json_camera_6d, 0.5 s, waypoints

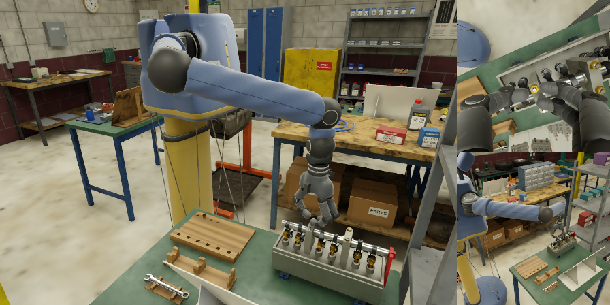R 269 219 946, 2 91 41, 59 32 -74, 15, tips 0 -20 159, 15 19 160, -15 16 160. Camera 763, -2 -91 -41
{"arm": {"position": [0.269, 0.219, 0.946], "rotation": [0.809, -0.258, 0.529, 0.588, 0.321, -0.743], "gripper": 0.015, "thumb": [0.000, -0.020, 0.159], "index": [0.015, 0.019, 0.160], "middle": [-0.015, 0.016, 0.160]}}

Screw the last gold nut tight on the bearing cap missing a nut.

{"arm": {"position": [0.263, 0.198, 0.941], "rotation": [0.787, -0.269, 0.555, 0.616, 0.313, -0.723], "gripper": 0.014, "thumb": [0.000, -0.019, 0.159], "index": [0.015, 0.017, 0.160], "middle": [-0.015, 0.017, 0.160]}}
